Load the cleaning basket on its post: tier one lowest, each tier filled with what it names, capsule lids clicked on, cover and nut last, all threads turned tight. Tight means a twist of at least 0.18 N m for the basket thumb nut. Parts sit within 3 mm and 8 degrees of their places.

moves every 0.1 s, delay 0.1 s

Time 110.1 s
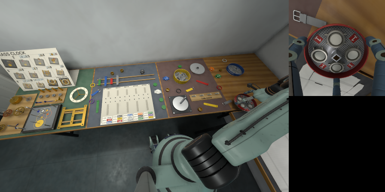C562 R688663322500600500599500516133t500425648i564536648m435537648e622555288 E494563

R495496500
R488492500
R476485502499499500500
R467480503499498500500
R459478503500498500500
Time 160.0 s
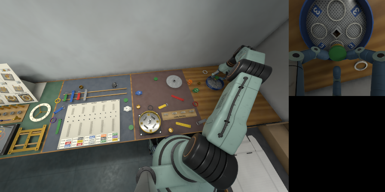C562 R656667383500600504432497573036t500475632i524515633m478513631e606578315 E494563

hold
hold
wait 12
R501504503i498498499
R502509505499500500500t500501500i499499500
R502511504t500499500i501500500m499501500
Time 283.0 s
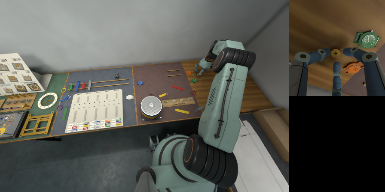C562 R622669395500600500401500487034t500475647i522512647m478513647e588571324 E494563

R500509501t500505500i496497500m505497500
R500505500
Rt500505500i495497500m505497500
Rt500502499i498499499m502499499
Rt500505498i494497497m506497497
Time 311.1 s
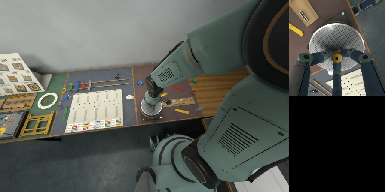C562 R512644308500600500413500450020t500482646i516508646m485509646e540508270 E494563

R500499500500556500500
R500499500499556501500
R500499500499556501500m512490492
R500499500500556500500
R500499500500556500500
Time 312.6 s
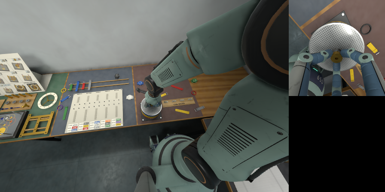C562 R512644308500600500586500551020t500481646i515508646m484508646e540508271 E494563

R500499500500556501500
R500499500500555500500t500508497i489496495m510493495
R499499500500555500500t500503499i496498498m504498498
R499499500500552500500t500499500i501500500m499501500
R500499500500533500500t500497500i502501500m497501500
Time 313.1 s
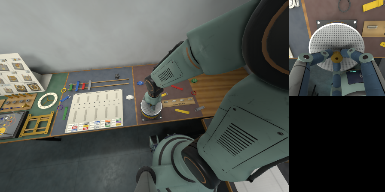C562 R512644308500600500588500452022t500481646i516509646m484510646e540508270 E494563

Rt500497500
hold
hold
Ri502501500
R500500500500496500500t500499500i502502500m499501500
R500500500500477500500
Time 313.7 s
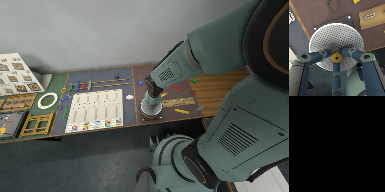C562 R512644308500600500577500437027t500478646i519510646m481510646e540508270 E494563

R500500500500456500500
R500500500500447500500
R500500500500446500500
R500500500500445500500
R500500500500444500500
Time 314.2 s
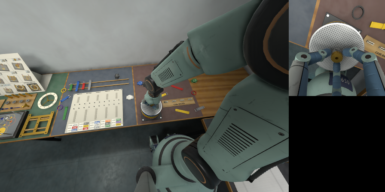C562 R512644308500600500599500516030t500477646i520512646m480511646e540508270 E494563

R500500500500444500500
R500501500500445500500
R500501500500444499500
R500500500501444499500
R500500500500444500500
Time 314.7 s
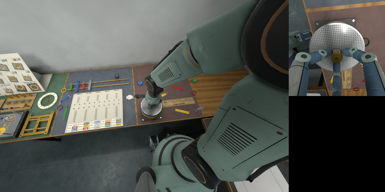C562 R512644308500600500536500593030t500477646i520512646m480511646e540508271 E494563

R500500500500444500500
R500500500500444500500
R500500500500445500500
R500500500500445500500
R500500500500444499500
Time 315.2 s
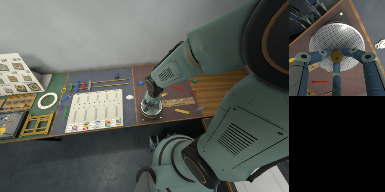C562 R512644308500600500438500578030t500477646i520512646m480511646e540508271 E494563

R500500500501445499500
R500500500500445500500
R500500500500444500500
R500500500500444500500
R500500500500444500500
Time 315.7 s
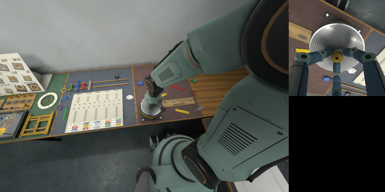C562 R512644308500600500401500486030t500477646i520512646m480511646e540508271 E494563

R500500500501445500500
R500500500501445499500
R500500500500445499500
R500500500500444500500
R500500500500444500500t500504500i496498500m504498500
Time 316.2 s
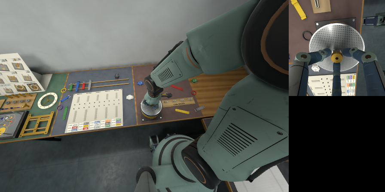C562 R512644308500600500462500407030t500477646i520512646m480511646e540508271 E494563

R500500500501445500500
R500500500501448500500i496498500
R500500500500468500500t500501500i498498499m502499499
R500500500500488500500t500505498i493495496m507496496
Rt500509495i488492493m513493493
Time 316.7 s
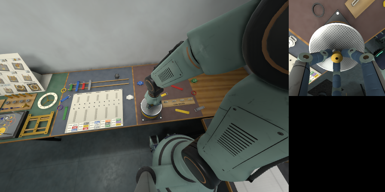C562 R512644308500600500541500409023t500480646i517510647m483509646e540508270 E494563

Rt500510495i487492493m514493493
R500499500500504500500
R500499500500524500500m512493494
R500499500500544500500
R500499500499553500500
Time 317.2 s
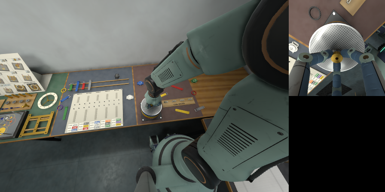C562 R512644308500600500519500402020t500482645i516509646m485509645e540508270 E494563

R500499500499555500500
R500499500500555500500
R500499500500556500500
R500499500500556501500
R500499500500555501500
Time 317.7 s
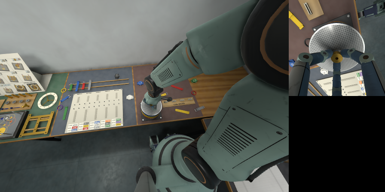C562 R512644308500600500425500434020t500482645i516509646m485509645e539508271 E494563

R500499500500555500500
R500499500499556500500
R500499500499556500500
R500499500500556500500
R500499500500556500500
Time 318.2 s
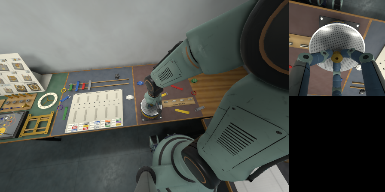C562 R512644308500600500405500531020t500482645i516509646m485509645e539508271 E494563

R500499500500556501500
R500499500500555501500
R500499500500556500500
R500499500500556500500
R500499500500555501500
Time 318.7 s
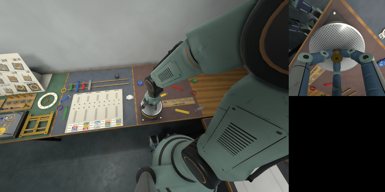C562 R512644308500600500479500598020t500482645i516509646m485509645e539508271 E494563

R500499500500556501500
R500499500500556500500i487494493m511491494
R499499500500556500500
R499499500500555501500
R500499500500556501500
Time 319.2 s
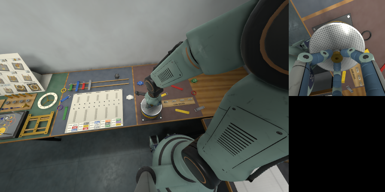C562 R512644308500600500573500568020t500482645i517508646m485510646e539508271 E494563

R500500500500493500500i485497493m509488493
Ri485499494m508485493
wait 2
Ri489496495m512489492
R501500498500501500500t500511495i487494493m515488490
R501500497500507500500t500517491i480490487m523483484
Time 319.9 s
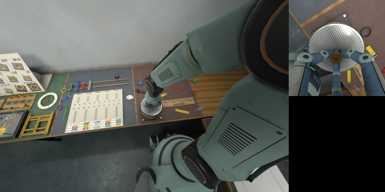C563 R512644308500600500576500565021t500482645i514509645m483509646e539508271 E494563

R501500497499515499500t500518490i478489486m524483483
R501500497499518499500m523482483
R501500497500519500500m522483484
R501500498500520500500
R501500498499519500500
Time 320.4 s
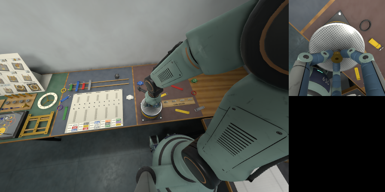C563 R512644307500600500589500545019t500483645i516508645m484508645e539508270 E494563

R501500498500512500500i475492485
R501500499500505500500
Ri473493485m519482485
hold
hold
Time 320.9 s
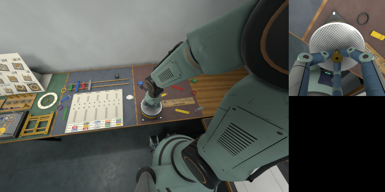C562 R512644307500600500596500529019t500482645i517506645m486509645e540508271 E494563

R500500499500506500500i473494485
R500500499500512500500
R501500499500515500500
R501500499500515500500
R500500499499510500500i472495485m518481485
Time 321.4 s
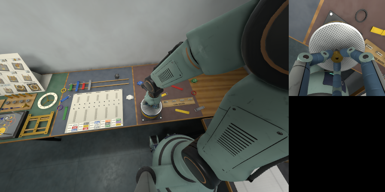C562 R512644307500600500599500516019t500482645i517507645m486509645e540508270 E494563

hold
hold
R501500499500487500500t500514493i478493488m517487489
R501500499500476500500t500505498i491498497m506494497
R500500499500482500500t500499500i501499500m500501500
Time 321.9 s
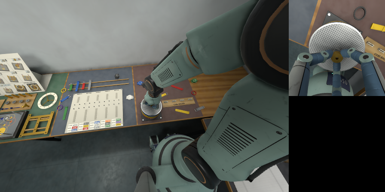C563 R512644307500600500599500516019t500482645i516509645m485508645e539508271 E494563

Rt500497500i504499500m499503500
R501497499t500496500i505500500m497504500
R500491499t500493500i507503500m494505500
R500483500t500494501i506504500m494504501
R500478500i503503500m495503501
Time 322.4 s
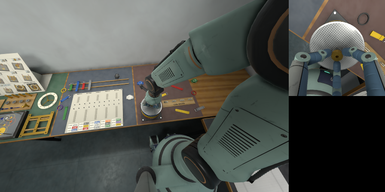C562 R512642307500600500595500531030t500477645i521510646m481511645e541507269 E494563

R500476500i501502501
R500476500
R500481500
R500488500
R500495500
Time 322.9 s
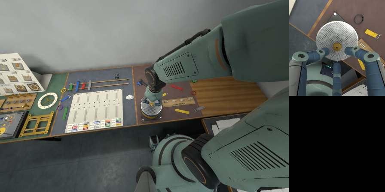C562 R512630307500600500595500531039t500473646i525514647m476514646e546504260 E494563

Rt500499501
hold
hold
hold
hold
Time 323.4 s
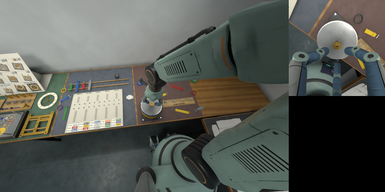C562 R512629307500600500595500531040t500472647i524514647m476514646e547504259 E494563

hold
hold
hold
hold
hold
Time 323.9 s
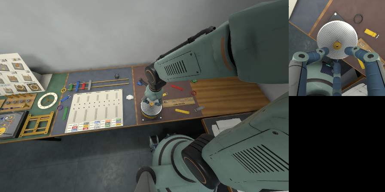C562 R512629307500600500595500531040t500472647i524514647m476514646e547504259 E494563

done
